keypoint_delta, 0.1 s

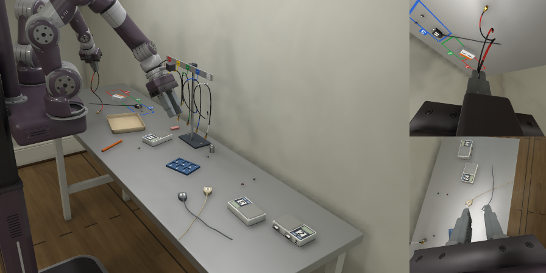R -82 505 1260, 47 82 -33, -57 0 -82, 27. L -531 580 2006, 7 86 51, -99 0 13, 2. Base. Camera 819, 1 43 90, 100 -3 0

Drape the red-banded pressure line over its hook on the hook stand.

R500500500500500500500500500 L507451486495495507487494514 B500500500
